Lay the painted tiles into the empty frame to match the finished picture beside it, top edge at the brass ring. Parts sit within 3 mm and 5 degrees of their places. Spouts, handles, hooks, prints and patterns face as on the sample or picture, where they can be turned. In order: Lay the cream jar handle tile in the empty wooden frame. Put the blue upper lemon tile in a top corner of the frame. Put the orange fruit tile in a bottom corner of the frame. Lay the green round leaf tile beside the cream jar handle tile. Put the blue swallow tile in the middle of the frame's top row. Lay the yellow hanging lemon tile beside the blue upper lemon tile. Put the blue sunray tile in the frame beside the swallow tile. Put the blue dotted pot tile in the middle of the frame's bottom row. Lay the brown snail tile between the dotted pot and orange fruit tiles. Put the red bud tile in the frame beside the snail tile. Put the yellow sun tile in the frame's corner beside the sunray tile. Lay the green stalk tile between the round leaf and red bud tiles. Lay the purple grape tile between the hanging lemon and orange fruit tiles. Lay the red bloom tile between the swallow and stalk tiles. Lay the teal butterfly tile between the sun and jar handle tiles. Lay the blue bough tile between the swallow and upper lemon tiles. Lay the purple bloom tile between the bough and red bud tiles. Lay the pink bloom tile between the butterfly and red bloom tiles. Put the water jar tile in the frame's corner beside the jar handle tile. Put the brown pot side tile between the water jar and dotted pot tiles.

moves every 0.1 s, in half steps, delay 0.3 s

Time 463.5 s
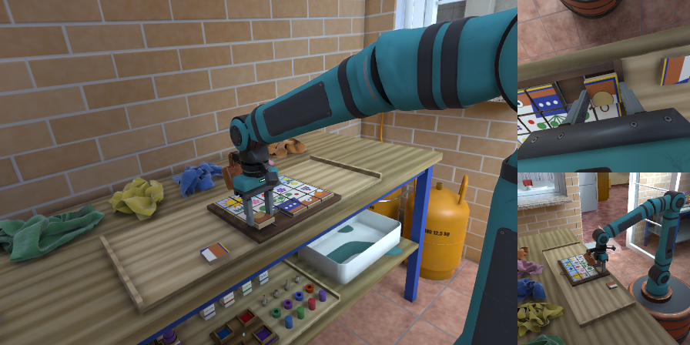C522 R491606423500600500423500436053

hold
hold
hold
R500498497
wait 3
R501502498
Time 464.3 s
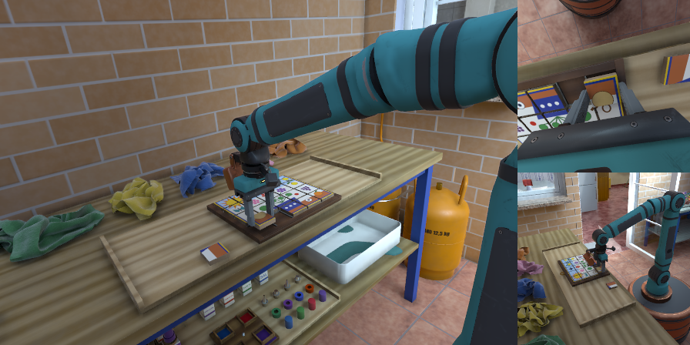C522 R491606423500600500422500437053

R501508498
R501512498
R501514498
R501512498
R501512498
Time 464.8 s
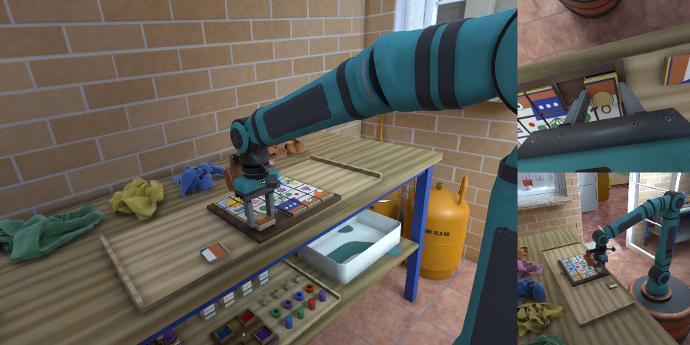C522 R491607423500600500422500437053

hold
hold
hold
R501498498500500500510
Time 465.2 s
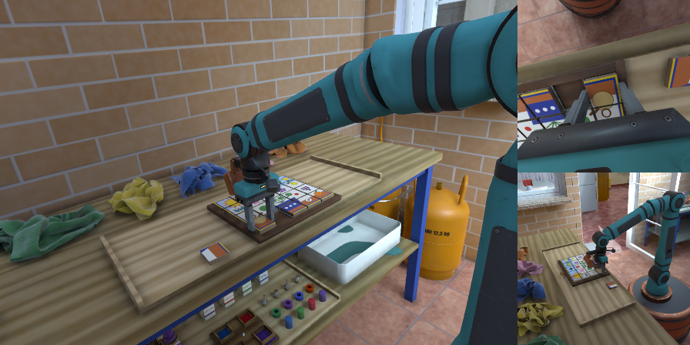C522 R491610423500600500422500437053

R501498498500500500505
hold
hold
R501490498
R501478498
